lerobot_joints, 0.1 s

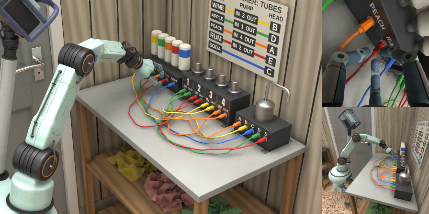R joints -29 19 81 -50 33 121, 674 245 59, 73 0 -68, 34 -87 36, 20, tips 0 -18 146, 16 9 146, -16 9 147. Torso joints 25. Base. Camera -453 -1343 975, 51 71 -48, 82 -58 1
{"j1.pos": -29.0, "j2.pos": 18.8, "j3.pos": 80.8, "j4.pos": -50.4, "j5.pos": 33.3, "j6.pos": 121.0, "grip.pos": 14, "thumb_x.pos": 0.0, "thumb_y.pos": -18.1, "thumb_z.pos": 146.4, "index_x.pos": 15.8, "index_y.pos": 9.3, "index_z.pos": 146.2, "middle_x.pos": -15.6, "middle_y.pos": 8.7, "middle_z.pos": 146.6, "t1.pos": 25.0, "forward.pos": 0.0, "left.pos": 0.0, "turn_left.pos": 0.0}

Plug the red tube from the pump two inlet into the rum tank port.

{"j1.pos": -29.0, "j2.pos": 18.9, "j3.pos": 80.8, "j4.pos": -50.3, "j5.pos": 33.4, "j6.pos": 120.9, "grip.pos": 11, "thumb_x.pos": 0.0, "thumb_y.pos": -13.1, "thumb_z.pos": 146.4, "index_x.pos": 12.9, "index_y.pos": 7.3, "index_z.pos": 146.2, "middle_x.pos": -10.6, "middle_y.pos": 6.7, "middle_z.pos": 146.6, "t1.pos": 25.0, "forward.pos": 0.1, "left.pos": 0.0, "turn_left.pos": 0.0}
